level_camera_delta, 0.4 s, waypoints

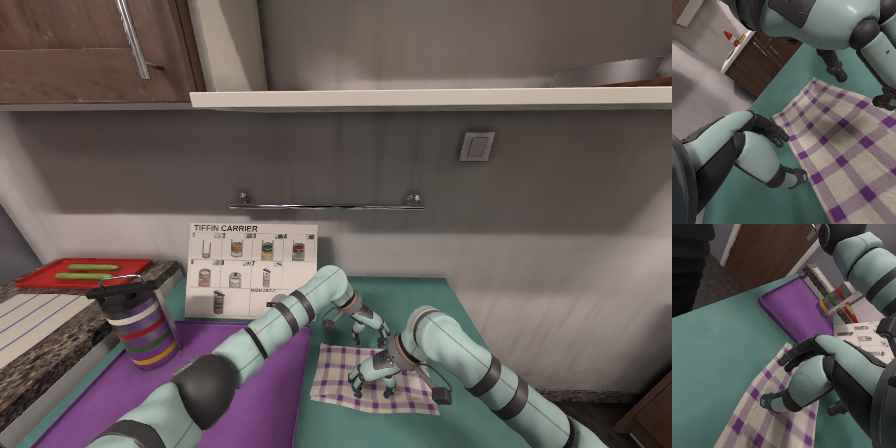R 73 522 271, 0 100 0, -100 0 8, 44, tips 13 10 105, 17 67 105, 3 67 105. L 81 523 390, -1 100 0, -100 -1 7, 44, tips 13 -11 105, 17 -67 105, 4 -68 105. Base. Camera 578, 0 43 90, 100 1 0

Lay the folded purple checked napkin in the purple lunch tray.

R498537502500504500499t500500500i500500500m500500500 L503535500500505499499t500500500i500500500m500500500 B500500500
